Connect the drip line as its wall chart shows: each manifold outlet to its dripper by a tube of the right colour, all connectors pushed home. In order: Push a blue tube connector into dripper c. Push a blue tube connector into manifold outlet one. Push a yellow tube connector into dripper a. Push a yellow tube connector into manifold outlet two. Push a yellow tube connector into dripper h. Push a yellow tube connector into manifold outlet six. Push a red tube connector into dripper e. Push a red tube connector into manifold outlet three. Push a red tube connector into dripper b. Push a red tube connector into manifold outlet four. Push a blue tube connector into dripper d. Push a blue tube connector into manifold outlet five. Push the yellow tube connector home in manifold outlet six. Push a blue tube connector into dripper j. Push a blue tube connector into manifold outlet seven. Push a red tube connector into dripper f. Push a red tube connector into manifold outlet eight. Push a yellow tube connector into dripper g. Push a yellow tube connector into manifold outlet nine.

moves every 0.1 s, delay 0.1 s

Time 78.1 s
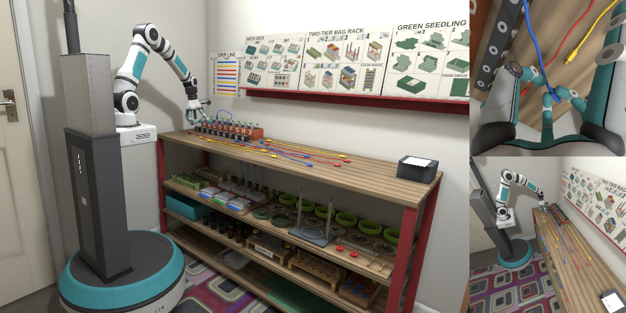C516 R442573716524597509416525451023t500482632i613463629m513515633r488515633l387463629e389456631

R487476542513495478500t500500499m490496494
R487481545514494479500r509500496
R490490548514495480500
R494498550513497481500m489496494
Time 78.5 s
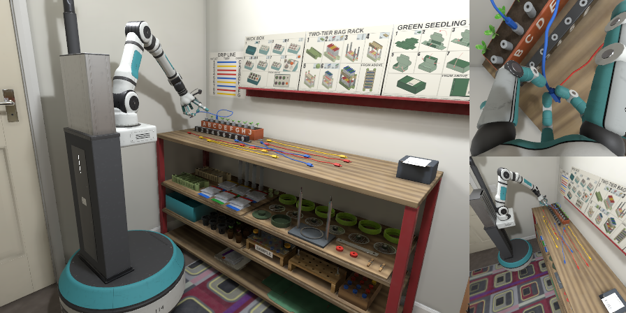C516 R437562736552581529434559453023t500482632i613463629m513515633r488515633l387463629e383456635

R502509548512499481500t500499501
R511518544512500480500
R516524535511501483500m488497494r510500496
R518525524508501487500
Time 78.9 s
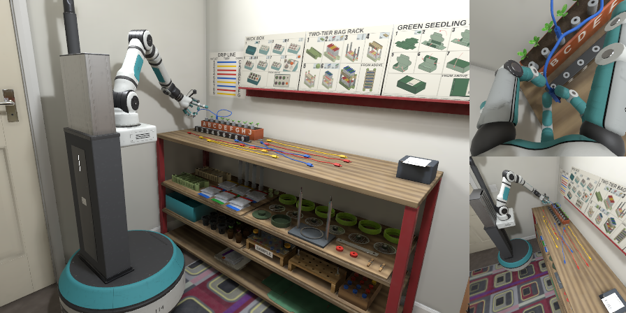C516 R440567757571558541455581464023t500481632i613463629m513515633r488515633l387463629e383468653

R516519512505501492500m488497493
R511512504r511500496
R506506500m487497493
hold
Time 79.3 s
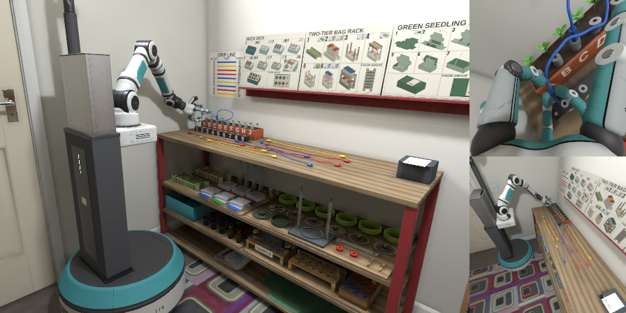C516 R445573763576548543462587469023t500481632i613463629m513515633r488515633l387463629e385474659

hold
R499501496502500498500r512500496
R497501495503500496500m486497493
R496500495503500495500
